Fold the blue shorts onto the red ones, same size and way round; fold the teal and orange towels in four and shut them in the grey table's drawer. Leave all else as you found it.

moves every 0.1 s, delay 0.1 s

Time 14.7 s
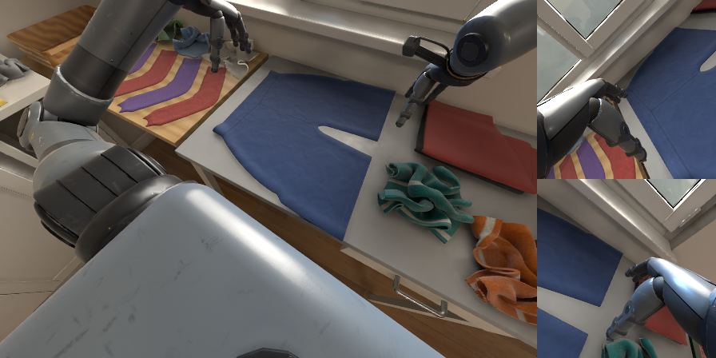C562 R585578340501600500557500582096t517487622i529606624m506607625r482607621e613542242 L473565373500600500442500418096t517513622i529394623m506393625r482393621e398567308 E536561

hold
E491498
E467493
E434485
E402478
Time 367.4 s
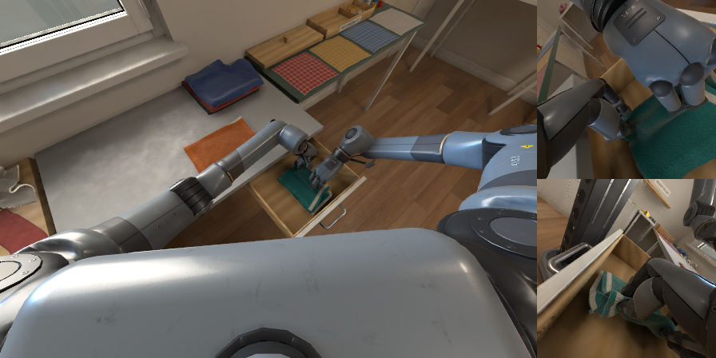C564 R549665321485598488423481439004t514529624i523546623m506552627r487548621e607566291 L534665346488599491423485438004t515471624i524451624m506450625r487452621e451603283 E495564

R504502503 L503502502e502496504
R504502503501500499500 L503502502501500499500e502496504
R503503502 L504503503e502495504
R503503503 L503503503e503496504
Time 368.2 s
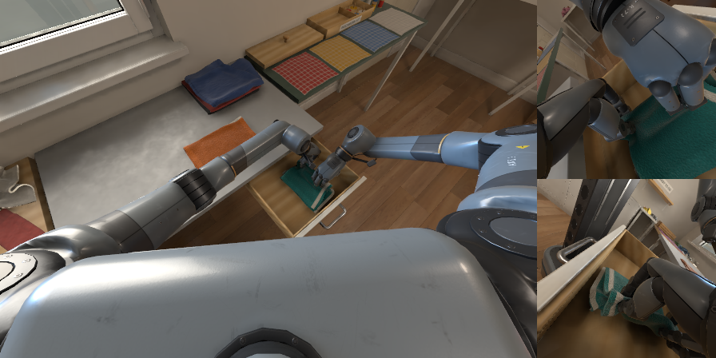C564 R552667323486598490423483439004t514529624i523546623m506551627r487548621e607567292 L537667348490599492423487438004t515471624i524451624m506450626r487452621e453599287 E495564

R504502503500500499500 L503502503e504496503
R504502503 L504502503500500499500e504496503
R504502503501500499500 L504502503e504495503
R504502502 L504502502e505495503
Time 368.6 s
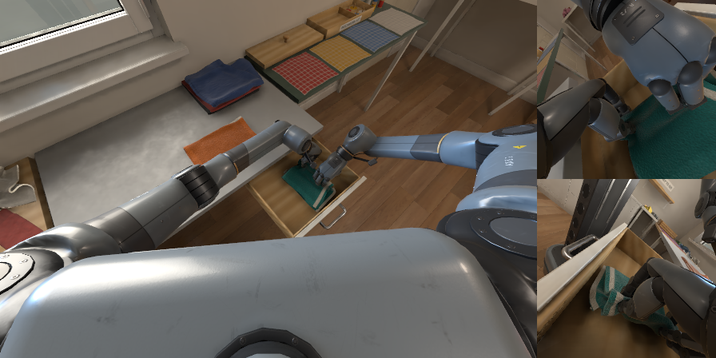C564 R554669325487599490422484439004t514529624i523546623m506551627r487548621e606567292 L539669350491599492423488438004t515471624i524451624m506450626r487452621e455597288 E495564

R504502502 L504502502501500500500e505495503
R504502503 L503502503e505495503
R504502504501500499500 L503502504e506495503
R504502503 L504502504e508494503
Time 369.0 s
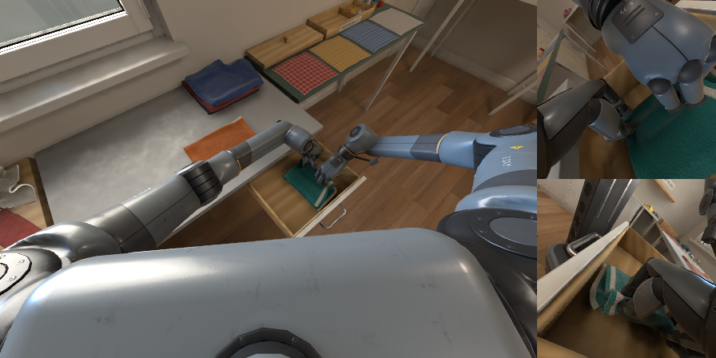C564 R556670326488599491422485439004t514529624i523546623m506551627r487548621e606568292 L540670351491599493423489438004t515471624i524451624m506450626r487452621e458595290 E495564

R504502503 L505501503500501499500e508494502
R504502503500500499500 L504502503e508494502
R504502503 L504502503
R504501503 L504501504
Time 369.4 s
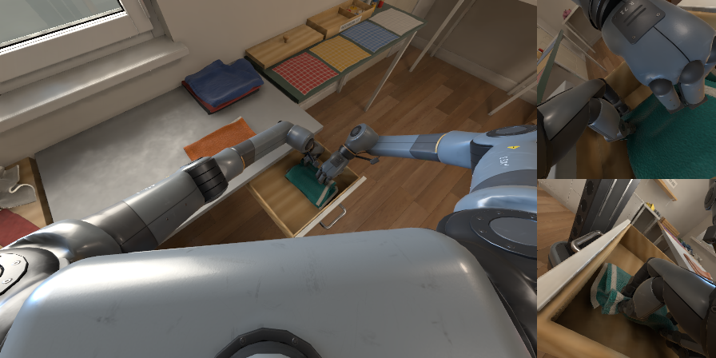C564 R557671328489599491422486439004t514529624i523546623m506551627r487548621e605568293 L542671353492599493422489438004t515471624i524451624m506450626r487452621e461592291 E495564

R505501503501500499500 L504502504
R505502503 L504502503
R505502503 L504501503
R504502503 L504501503
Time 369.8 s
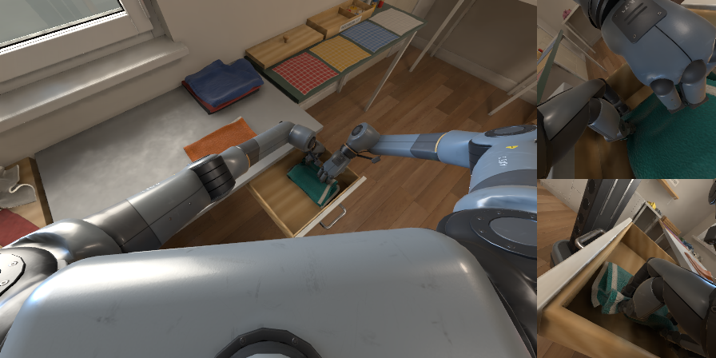C564 R559671329490599492422487438004t514529624i523546623m506551627r487548621e605569293 L544671354492599493422489438004t515471624i524451624m506450626r487452621e466590291 E495564

R504502504501500499500 L503502504
R503502503 L503501503
hold
hold
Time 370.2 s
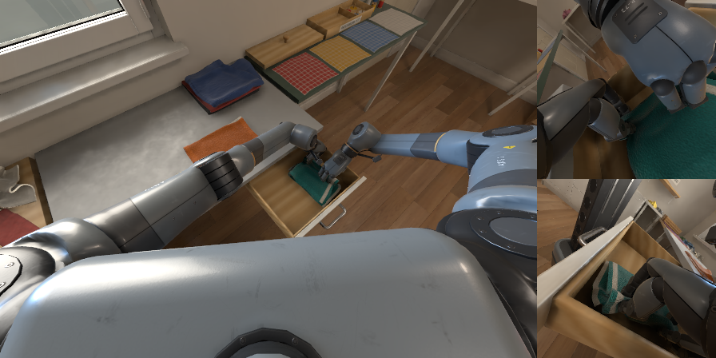C564 R561672331491599493422488438004t514529624i523546623m506551627r487548621e604569293 L546672356492599493422489438004t515471624i524451624m506450626r487452621e471587291 E495564

hold
R500500499t506529490i499488494m500489494 Lt505471490i499515493m500509495r500499500
R499500499t504519494i500499499m500498496r499507501 Lt503481495i500504498m500500498r499492501
Rt503503498i501515501m500511498r498518502 Lt502498498i501486501m500485499r498481500
R499499499t503494500i502521502m500517499r498520501 Lt502508500i502480501m500480499r498480500
Rt503491501i502520501m500515499r499513499 L500499500t502511500i502479499m500484499e499497503
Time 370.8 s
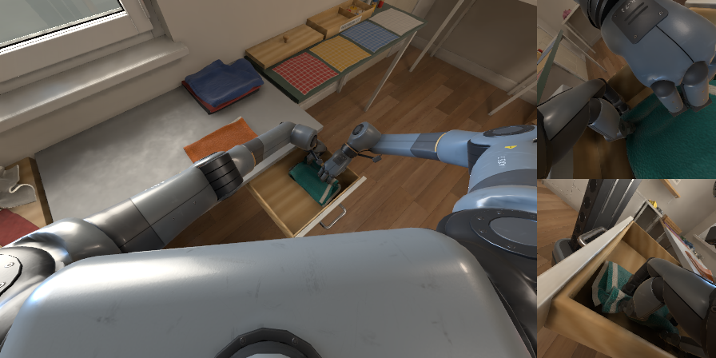C564 R561672330491599493422489438005t514530623i524549624m506554626r487551622e604569293 L546672356492599493422489438006t515470624i524448625m506447626r487448622e471587291 E495564

R499499500t502490501i502516499m500513499r499509498 Lt501512500i502484498m500485499r499490499
R500498501t501495500i501506499m500505499 L504496503t501508500i501494499m500482500
R500497500t500499500 L505495503t500505500m500481501
R501496500i500499500 L507492504i500502500m500479501r500497500
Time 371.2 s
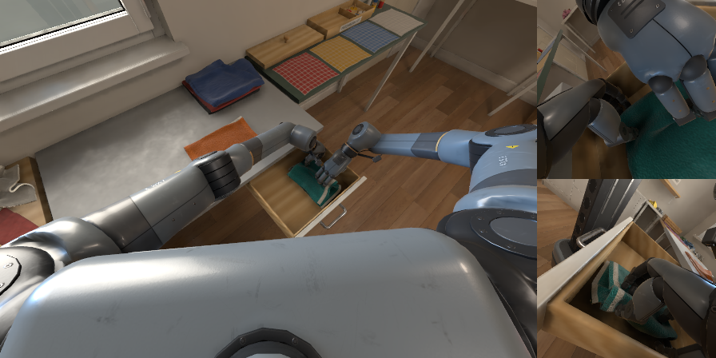C564 R561671330491599493422489438035t517521624i526572624m506572624r485570621e605568293 L545672355492599493422489438033t517481623i526425624m506437622r485429621e470587292 E495564

R502495501 L509488506500500500500i500502500m500479501r500498500
R503492502t500501500 L511484507t499500500m500478501r500498500e507487505
R504490503 L513479508t500499500m500475502e506486507
R505488503 L514475509t500497500m500474501e504486507
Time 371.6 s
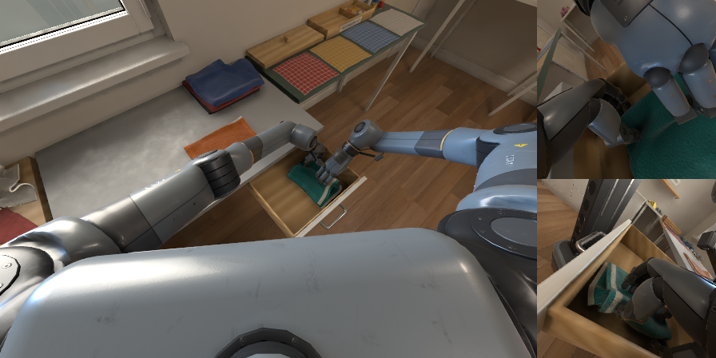C564 R561668330491599493422489438034t517522624i526571624m506572624r485571621e607566293 L545672355490599492422488438036t517483623i526427624m506435622r485427621e470586292 E495564

R506486504 L516472508t500497500m500472501e503485508
R507484505 L518469508m500471500e502485508
R507483504 L519466508m500470500e500487508
R502502501 L502502501500500500500t500498500m500469500 B500500500
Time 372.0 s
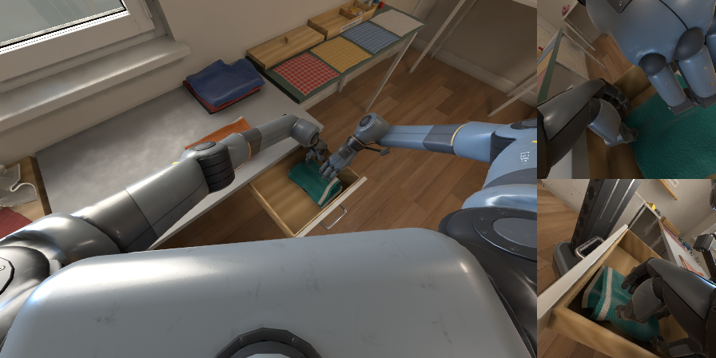C564 R563661332491599493422489438033t517522624i526571624m506572624r485571621e609562292 L545666356490599492423487437033t517481623i526427624m506434623r485428621e468584296 E495564

L502508500m500467500
Lr500501500
L508499505498501502500m500483498
Lm500484498r500502500
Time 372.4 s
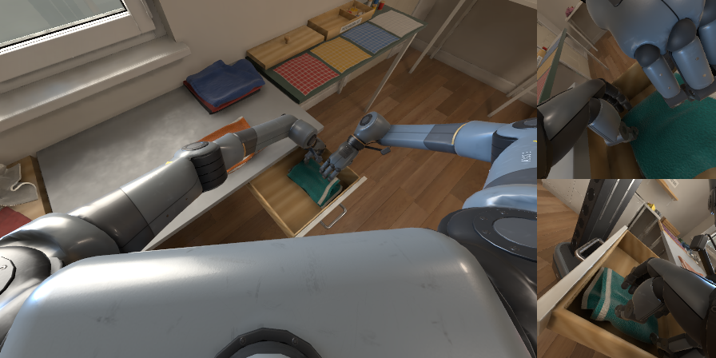C564 R563661332491599493422489438033t517522624i526571624m506572624r485571621e609562293 L544666356492599493424489436039t517479623i526427624m506420625r485426621e463585297 E495564

Lm500486498
R503501502 L507498502m500487499
R502499502 L505497499m500487499e505504496
R501496502 L504494496m500489499e501512491
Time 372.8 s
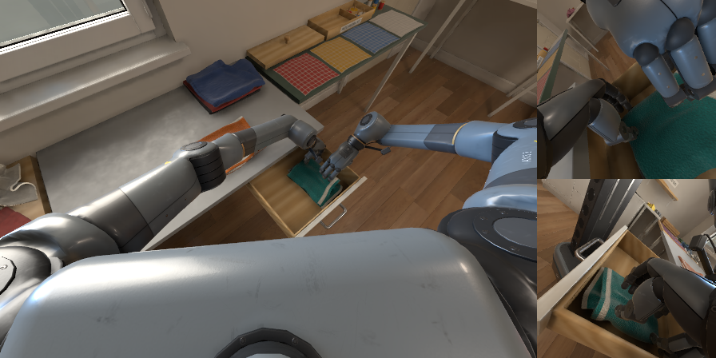C564 R563661332491599493422489438033t517522624i526571624m506572624r485571621e609562293 L544666356492599494424490436038t517479623i526427624m506421625r485427621e463585297 E495564

R500493500 L502491494m500491499e499515489
R499490498 L501485495m500496500e497513490
R497487498 L498482496m500499500e494512492
R496484499 L495480496m500508501e492512492
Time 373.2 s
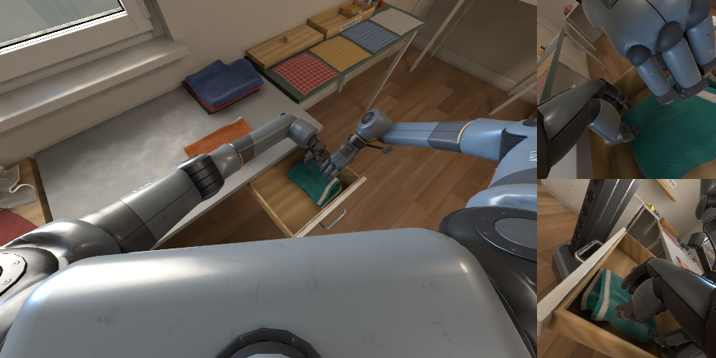C564 R562658331491599493422488438033t517522624i526571624m506572624r485571621e609560291 L542663352490599492424487437042t517479623i526427624m506413624r485428621e459592291 E495564

R494482498 L495476497m500512500e492510492
R493480497 L495473497500500500500m500511500e494508494
R493479495 L495472497m500507499e495507495
R493481494 L496473498m500504500e497505496
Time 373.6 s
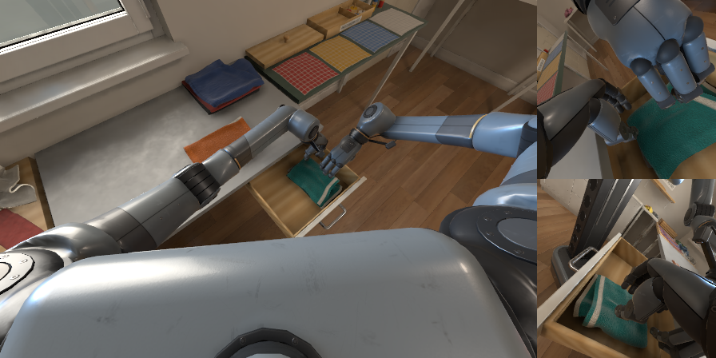C564 R560650330491599493422489438033t517522624i526571624m506572624r485571621e611555289 L540653351490599492423487437036t517479623i526427624m506424625r485428621e456597288 E495564

R493483495 L497476498e498503498
R494487496 L497481498e498502499
R496491496 L498486498
R498495498 L499491498
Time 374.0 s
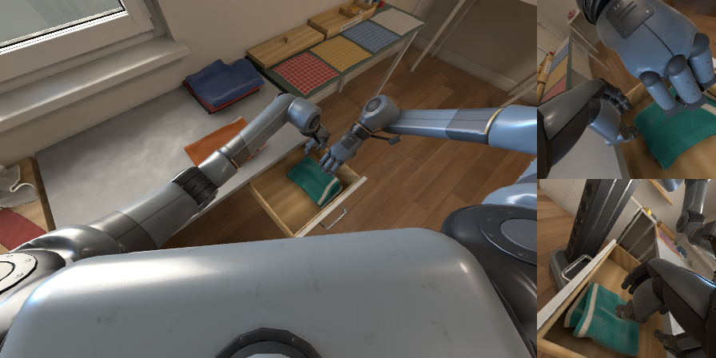C564 R557642328491599493422489438033t517522624i526571624m506572624r485571621e613551287 L539643350490599492423487437035t517479623i526427624m506428625r485428621e454599287 E495564

hold
hold
hold
hold
hold
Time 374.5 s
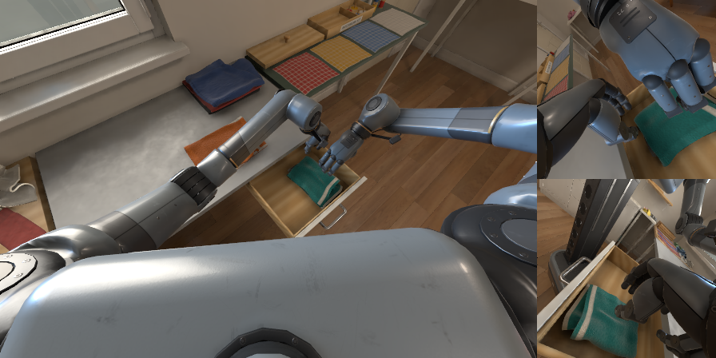C564 R557641327491599493422489438033t517522624i526571624m506572624r485571621e613550287 L538641349489599491423486438034t517479623i526427624m506428625r485428621e454598287 E495564

L501499499
hold
L501500500
hold
hold
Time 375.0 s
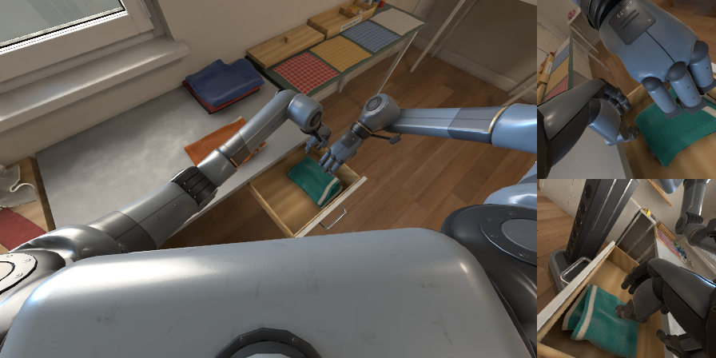C564 R557641327491599493422489438033t517522624i526571624m506572624r485571621e613550287 L539640349489599491423486438034t517479623i526427624m506428625r485428621e454598287 E495564

R496493500501500499500t500496500i500504501m500504501r500505500 L495493501501500498500t500505500i500496500m500495500r500495500
R491485501t500490500i501510501m500510501r499510500 L490486502502500497500t500510500i501490500m500490500r499490500
R485477502502500498500t500485500i501515500m500515500r499515500 L483479503504500495500t500515500i501485500m500485500r499485500
R480473502502500497500t500485500i501514500m500514500r499514500 L477475504505500494500t500514500i501487500m500487500r499487500
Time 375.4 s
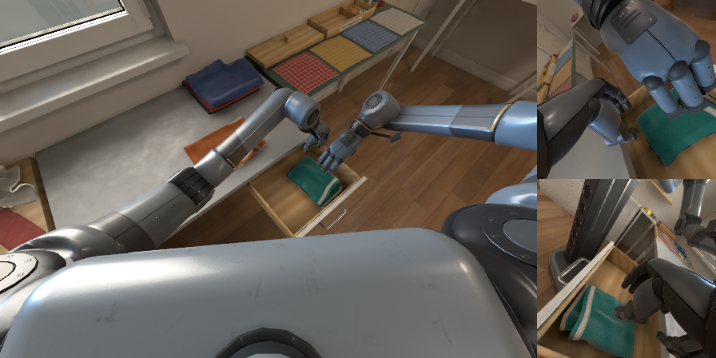C564 R555638328492599494422490438041t517519624i526575625m506576625r485576621e613548287 L537637350492599493423489437043t517483623i526423624m506423625r485423621e451599287 E495564

R475475503502500496500 L473477505505500493500
R472481504502500497500 L470483506505500494500m500496500
R469488506501499498500 L467489509503500496500
R467493508 L466494510
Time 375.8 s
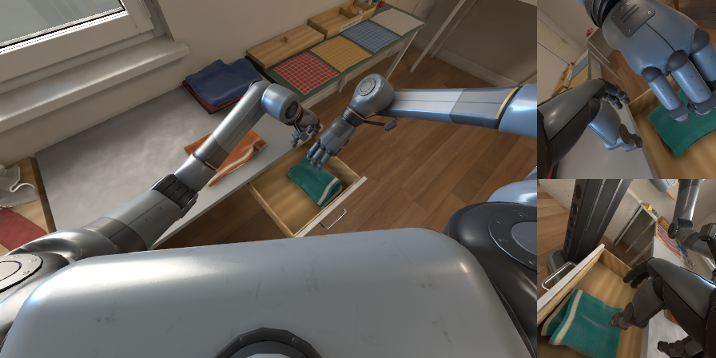C564 R546629329497600497422496438068t517505624i527589625m506589625r484589621e612544289 L528628352501600501422501437068t517496623i527411624m506411625r484411621e440603284 E495564

R466496509 L466497510
R465497510 L465498510
R465497509e480503521 L465497510e487502493
R465497510 L465497510499499500500e489502493
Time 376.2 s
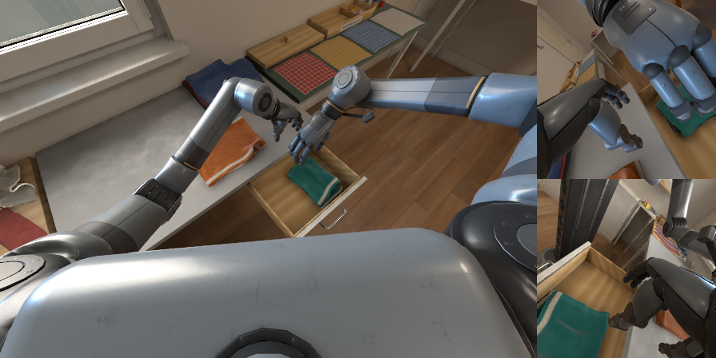C564 R532626332498600498422497437070t517503624i527589625m506590625r484590621e605547297 L512626356503600503422504437070t517497623i527411624m506410625r484410621e431604281 E495564

R465498510 L465499509
R465498510501499501500 L465500509
R465498510 L465499509
R465498509 L465499509
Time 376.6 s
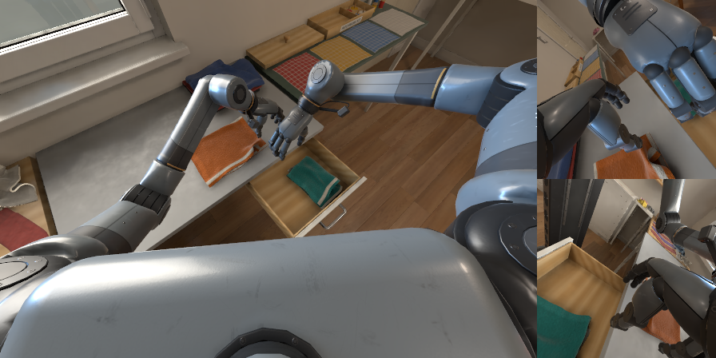C564 R514625337498600498423497437070t517503624i527589625m506590625r484590621e595549306 L495625360503600502423504436070t517497623i527411624m506410625r484410621e425604278 E495564

R464499509 L465500509
R464500509500500500500 L465500508500499501500
R465500508 L465500507
R465501507 L465501507
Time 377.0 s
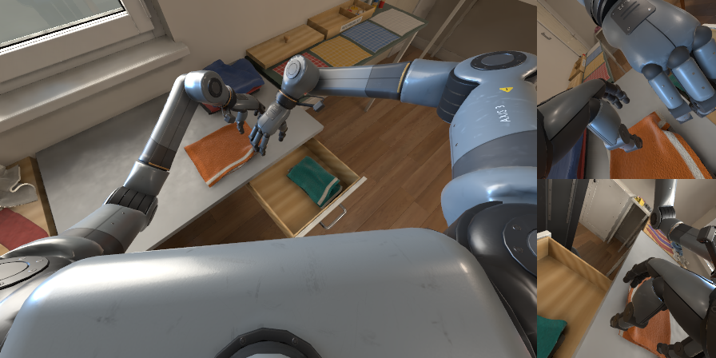C564 R498625341497600498423497436070t517503624i527589625m506590625r484590621e583552313 L479625364503600502423504436070t517497623i527411624m506410625r484410621e418603277 E495564

R465503506501499500500 L464504506
R465505506 L464506505500499500500
R465507506 L465508505
R465509505 L466509505
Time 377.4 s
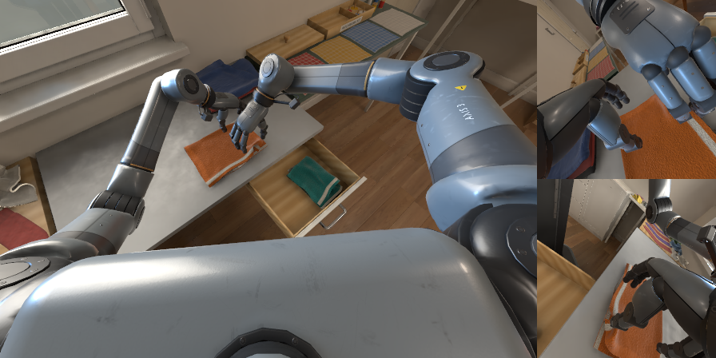C564 R485626344498600498424497436070t517503624i527589625m506590625r484590621e568555318 L465626366503600503424504436070t517497623i527411624m506410625r484410621e412602274 E495564

R468509504 L469509504
R473508503500499501500 L472509503499499500500
R479507502 L479507502
R485505502 L485505501
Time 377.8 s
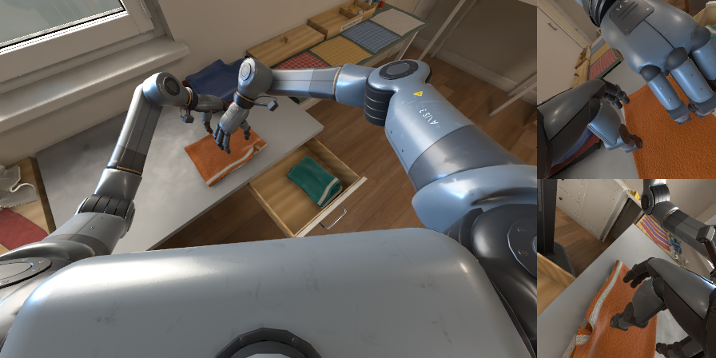C564 R470629346498600498424497435070t517503624i527589625m506590625r484590621e554559319 L451629368503600502424504435070t517497623i527411624m506410625r484410621e408601271 E495564

R493502501501500500500 L493502500
hold
hold
hold
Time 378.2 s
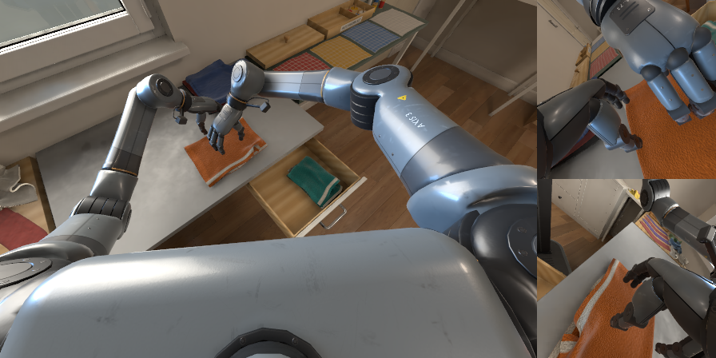C564 R465631346498600498424497435070t517503624i527589625m506590625r484590621e549561319 L445631368503600502425504434070t517497623i527411624m506410625r484410621e407601271 E495564

L500500500
L499500501
R500500500
hold
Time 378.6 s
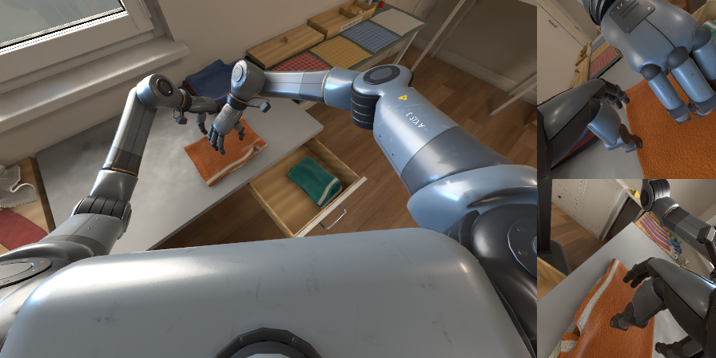C564 R465631347497600498424497435070t517503624i527589625m506590625r484590621e549561319 L445631369503600502425503434070t517497623i527411624m506410625r484410621e407601271 E495564

hold
R499502499 L500502499
R499504497 L500504498
R499507495500501500500 L501507497501501500500
R500509494 L501508496
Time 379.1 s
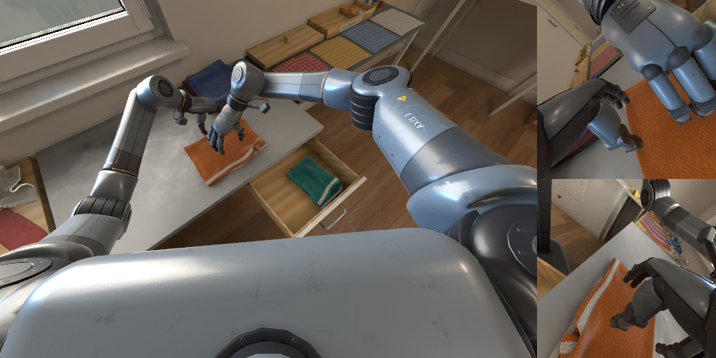C564 R464632346497600498424497435070t517503624i527589625m506590625r484590621e549561318 L445632368503600502425503434070t517497623i527411624m506410625r484410621e407601271 E495564

R500510494 L500509496500501500500
R499510495500501500500 L500510497
R499510496 L501511498500502500500
R499511497500501500500 L501510498
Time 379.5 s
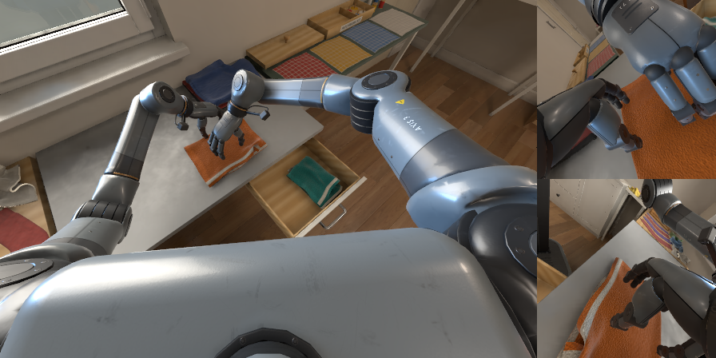C564 R464636344497600498423497436070t517503624i527589625m506590625r484590621e550563318 L445636367503600503424504436070t517497623i527411624m506410625r484410621e407602269 E495564

R500511498 L500510498
R500510497 L500510498
R499509498 L500510498
R499509499 L500509499
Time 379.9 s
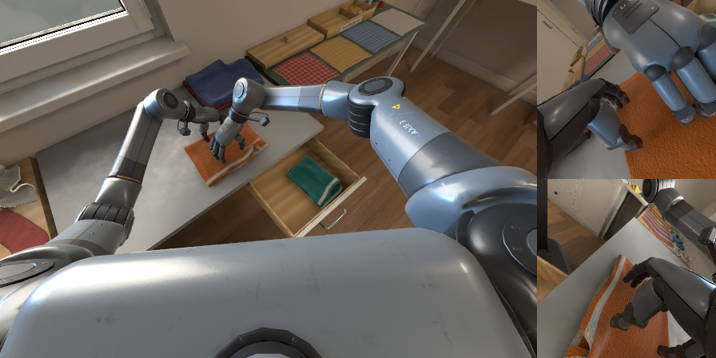C564 R464641343497600498423497437070t517503624i527589625m506590625r484590621e550566317 L445640366503600503423504437070t517497623i527411624m506410625r484410621e408603268 E495564

R500507499 L500506500
R501505500 L500504500
hold
hold
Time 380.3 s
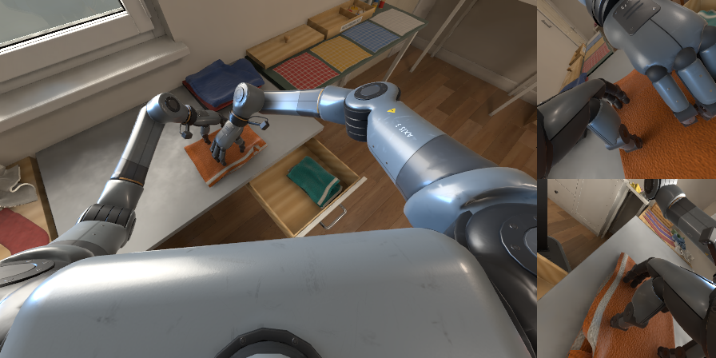C564 R464644342497600498423497437070t517504624i527589625m506590625r484590621e549568317 L445644366503600503423504437070t517497623i527411624m506410625r484410621e408604267 E495564

hold
R500501500 L500501500
R500502499 L500502500
R500503499t499500500 L501503500
R500504500 L501504500
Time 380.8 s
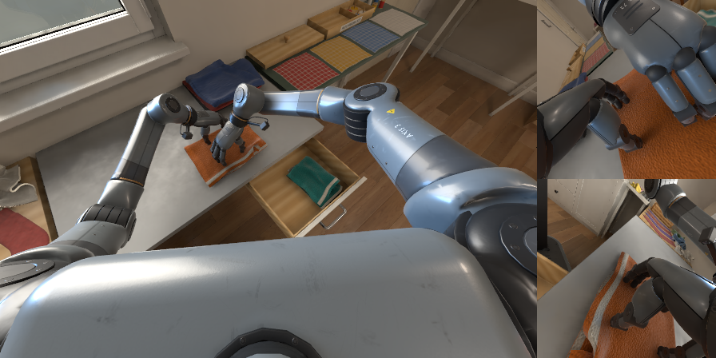C564 R464645342497600498423497437070t517504624i527589625m506590625r484590621e548568317 L445644366503600503423504437070t517497623i527411624m506410625r484410621e408604267 E495564

L500504500
hold
R500503500i500501499 L500504500
Lt500499501i500499501
R500503500t500500499m500501499
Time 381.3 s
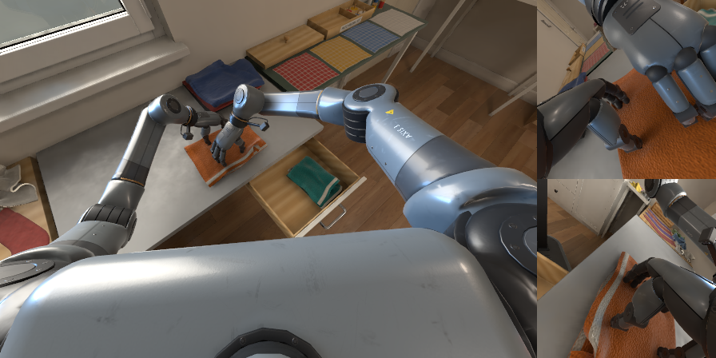C564 R464645342497600498423497437070t516503624i527589625m506590625r484590621e548568317 L445645366503600503423504437070t516497623i527411624m506410625r484410621e408604268 E495564

hold
Rm500501500 Lt501499500i500499500r500501500
Rt501501500 Lt501493500i500502500m500502500r500505500
Lt501484500i500507500m500505500
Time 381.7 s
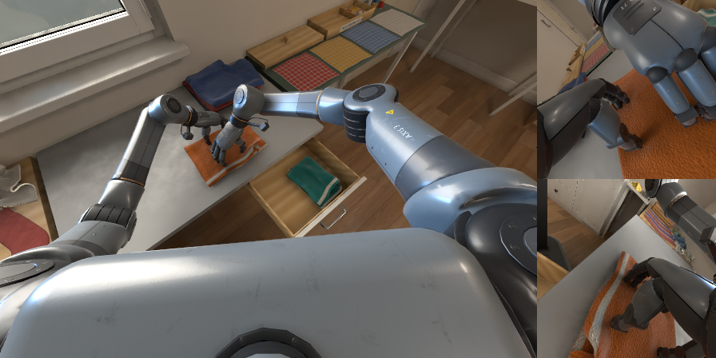C564 R464645342498600498423497437071t516503623i528590624m506590624r484590621e548568317 L445645366502600503423504437070t516497624i527411625m506410625r484411621e408604268 E495564

R500503500t501508501i499494501m500495501r501494500 Lt502475498i499513499m500507499
Rm500495500 Lt502474497i499514499m500509499r500503500
Ri499494500m500495500 Lt502476495i499515498m500511498r501507500
R500504501t500506500m500495500r500495500 Lt501481495i499515498m500513499r501512500
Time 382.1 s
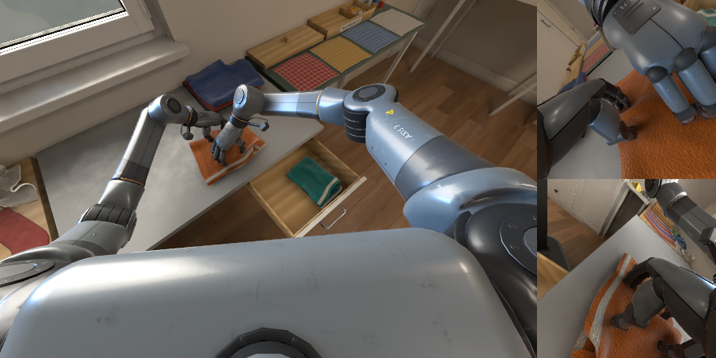C564 R464645342497600498423497437064t517506623i527586625m506586625r484585621e548568317 L445645366503600503423504437037t518474622i526423625m506418624r484416621e408604268 E495564

Ri500496500m500495500r500495500 L499504500t501486496i499514497m500513499r501513500
Rt500505500i500495500m500495500r500495500 Lt501490498i499512498m500511500r501511500
Rt500506500i500495500m500495500r500495500 L499504500t501492498i499510498m500509499r501508500
Ri500495500m500495500r500495500 Lt501491497i499509498m500508499r501507500
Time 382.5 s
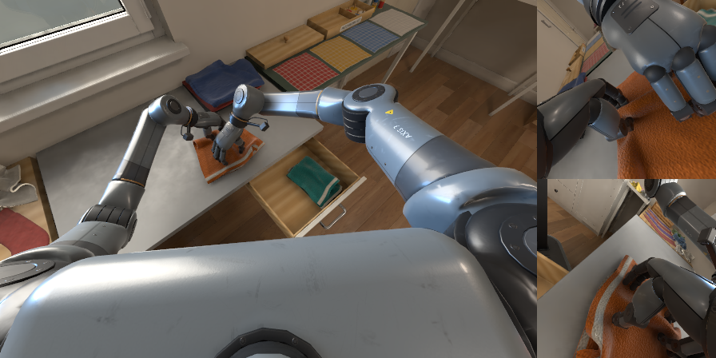C564 R463645343498600498423497437057t517508623i527582625m506581624r485579621e548568317 L445645366503600503423504437011t519461619i525435623m506431623r485430621e408605267 E495564

Rt500506500i500495500m500495500r500495500 Lt501489497i499510498m500508499r501506500
Rt500506500i500495500m500495500r500495500 L499505500t501489496i499510497
Ri500495500m500495500r500495500 Lt501488495i499511497m500507498r500504500
R500504500t501506500i500495500m500495500r500495500 L498505500t501487495i499512497m500508498r500504500
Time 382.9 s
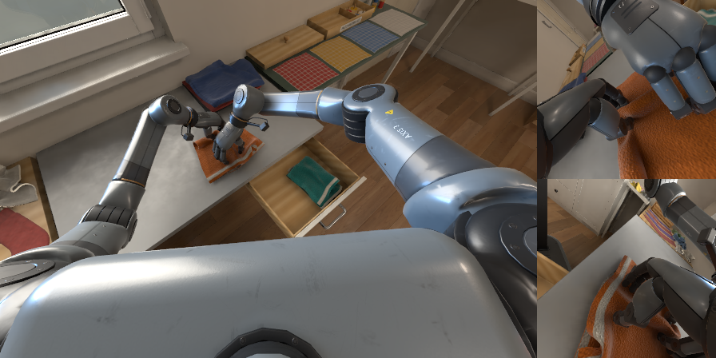C564 R463645343497600498423497437048t516512623i526577625m506576624r485573621e548568317 L445645366503600503423505437009t519461620i525436623m506435624r486436621e408605267 E495564

Ri500495500m500495500r500495500
Rt501506500i500495500m500495500r500495500
Rt501506500i499495500m500495500r500495500 Lt501485495i499513496m500508498r500503500
Ri499494500m500495500r500495500
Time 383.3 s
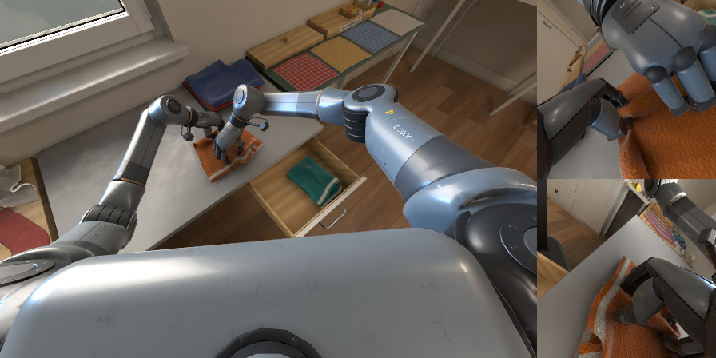C564 R463645343497600498423497437041t516514623i526573625m506571624r486568621e548568317 L445645366503600503423505437008t518461620i525437624m506436624r486439621e408605267 E495564

Rt500506500i499494500m500495500r500495500 Lt501485494i499513496m500508498
Rt500506500i499494500m500495500r500495500 Lt501484494i499514496m500509498r500503499
Rt500506500i499494500m500495500r500495500 Lm500509497
Rt500506500i499493500m500495500r500495500 Li499515495
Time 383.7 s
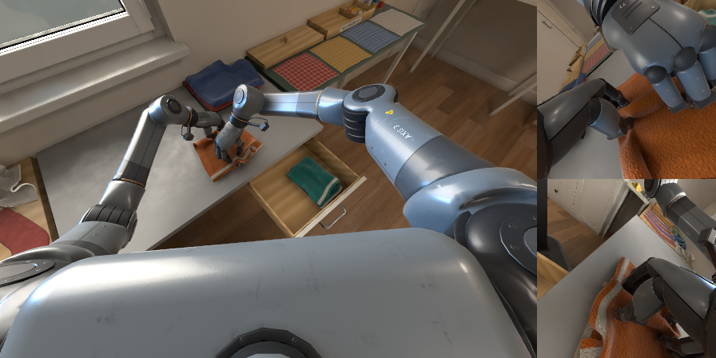C564 R463645343497600498423497437032t516518623i525567625m506565625r486562621e548568317 L445645367503600503423505437007t518461621i525437624m506437624r486440622e408605267 E495564

Rt501506500i499493499m500495500r500495500 Lt501483493m500509497r500503500
Rt501507500i499493499m500495500r500495500 L498505500i499515495
Rt501507500i499493499m500495500r500495500
Rt501508500m500495500r500495500 Lt501482493m500509497
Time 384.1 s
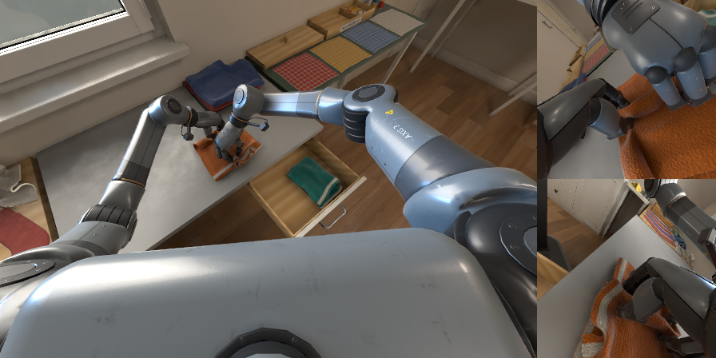C564 R463645343497600498423497437020t516523624i525559625m506559625r487555621e548568317 L446645367503600503423505437007t518461621i525437625m506438625r486442622e408605267 E495564

Rt500508500i499495500m500495500r500495500 Lr500502499
R500504500t500503500i499494500m500495500r500495500 Li499515495
Rm500494499 Lm500510496
R500504501i499492498m500494499 Lr500502500
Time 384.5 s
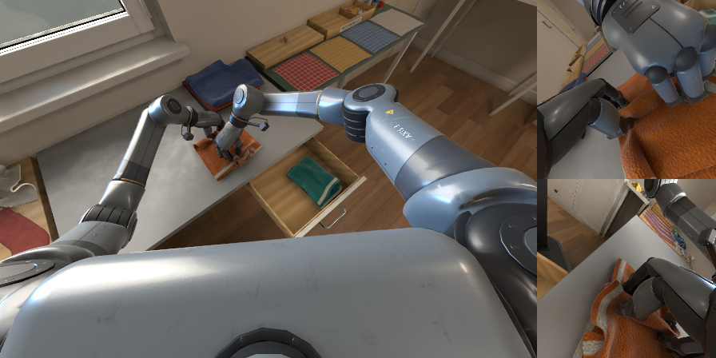C564 R463645342497600498423497437014t516525625i524554626m506554625r487550621e548568317 L446645367503600503423505437007t518461622i525437625m506438625r487443621e408605268 E495564

Rt501503499m500494499 Li499516494
Rt501513498m500498499
Rt502523494i499491496m500496497r500499500
Rt503532490i499486494m500494496 Lr500502499
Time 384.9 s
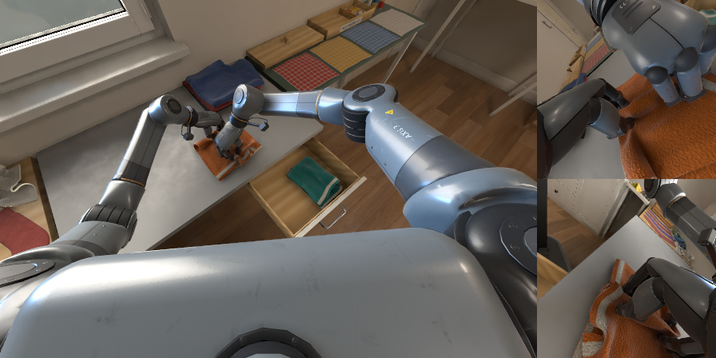C564 R463645342497600498423497437010t516525624i524551625m506551625r487549621e548568317 L446645367503600503423505437006t518461622i525438625m506438625r487443622e408605268 E495564

Rt504532489i499485493m500492496
R500504500
Rt504531489i499484493
Rm500492496
R500505500m500491496
Rt504531489
R500504500i499484493
Rt504532489i499483493
